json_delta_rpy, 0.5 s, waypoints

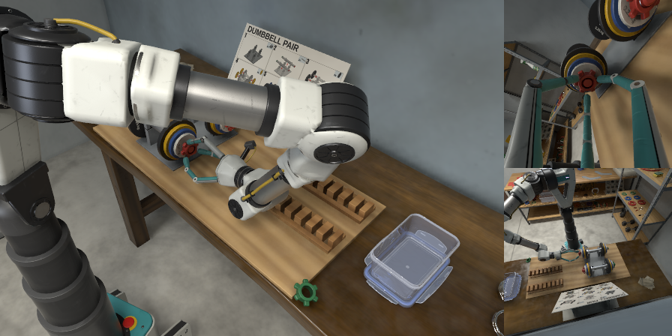R 422 -122 94, 34 92 -18, 0 -19 -98, 43, tips 0 -28 200, 23 15 200, -25 12 199. Base. Camera -288 -645 797, 68 33 -66, 43 -90 0

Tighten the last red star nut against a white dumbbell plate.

{"arm": {"position": {"x": -2.8, "y": -8.1, "z": 0.7}, "rotation": {"roll": -45.2, "pitch": -54.8, "yaw": 37.7}, "grip": 0.23, "thumb": {"thumb_x": 0.0, "thumb_y": 0.7, "thumb_z": 0.0}, "index": {"index_x": 0.3, "index_y": -1.2, "index_z": 0.0}, "middle": {"middle_x": 1.1, "middle_y": 0.2, "middle_z": 0.0}}, "base": {"forward": 0.0, "left": -0.1, "turn_left": 0.0}}
